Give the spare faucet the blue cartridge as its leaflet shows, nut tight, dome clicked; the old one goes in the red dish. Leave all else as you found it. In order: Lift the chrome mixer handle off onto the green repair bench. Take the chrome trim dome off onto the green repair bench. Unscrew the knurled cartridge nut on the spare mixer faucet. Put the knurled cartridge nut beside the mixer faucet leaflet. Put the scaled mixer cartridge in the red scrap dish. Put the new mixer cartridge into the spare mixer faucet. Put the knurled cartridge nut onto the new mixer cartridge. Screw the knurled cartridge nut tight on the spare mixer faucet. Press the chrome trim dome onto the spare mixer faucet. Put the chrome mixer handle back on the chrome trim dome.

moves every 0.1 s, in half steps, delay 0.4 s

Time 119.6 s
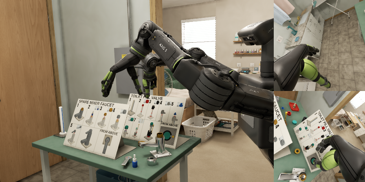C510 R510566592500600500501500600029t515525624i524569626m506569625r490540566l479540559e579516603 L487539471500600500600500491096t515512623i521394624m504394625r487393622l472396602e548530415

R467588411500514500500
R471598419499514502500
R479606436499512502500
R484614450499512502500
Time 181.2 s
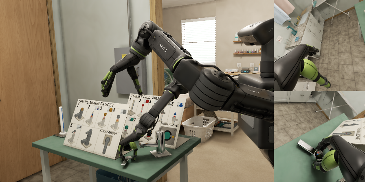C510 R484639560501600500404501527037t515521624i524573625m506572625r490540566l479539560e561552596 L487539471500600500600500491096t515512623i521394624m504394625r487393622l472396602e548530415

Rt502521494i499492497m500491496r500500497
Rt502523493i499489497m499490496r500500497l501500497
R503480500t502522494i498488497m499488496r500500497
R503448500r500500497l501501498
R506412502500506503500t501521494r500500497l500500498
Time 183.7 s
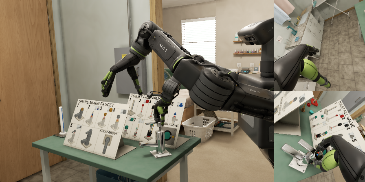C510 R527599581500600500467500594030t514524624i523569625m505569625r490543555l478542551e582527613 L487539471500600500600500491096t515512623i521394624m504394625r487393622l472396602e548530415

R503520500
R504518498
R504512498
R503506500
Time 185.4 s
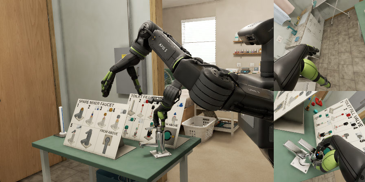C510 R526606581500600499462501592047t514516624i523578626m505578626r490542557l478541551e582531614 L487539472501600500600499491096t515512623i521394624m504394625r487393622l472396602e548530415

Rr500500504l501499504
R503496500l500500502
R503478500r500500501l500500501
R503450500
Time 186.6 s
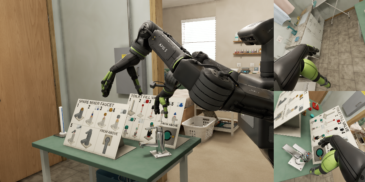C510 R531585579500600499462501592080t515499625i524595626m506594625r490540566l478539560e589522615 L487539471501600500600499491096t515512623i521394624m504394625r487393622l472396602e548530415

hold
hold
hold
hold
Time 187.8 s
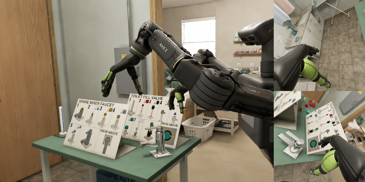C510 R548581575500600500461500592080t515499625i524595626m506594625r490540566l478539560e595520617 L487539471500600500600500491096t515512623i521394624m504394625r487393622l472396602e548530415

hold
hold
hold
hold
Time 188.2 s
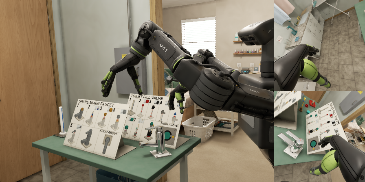C510 R548581575500600500462500592080t515499625i524595626m506594625r490540566l478539560e595520617 L487539471500600500600500491096t515512623i521394624m504394625r487393622l472396602e548530415

hold
hold
hold
hold
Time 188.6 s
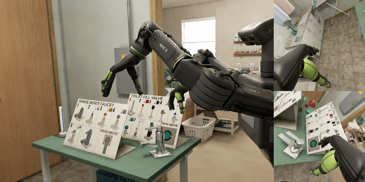C510 R548581575500600500462500592080t515499625i524595626m506594625r490540566l478539560e595520617 L487539471500600500600500491096t515512623i521394624m504394625r487393622l472396602e548530415

done
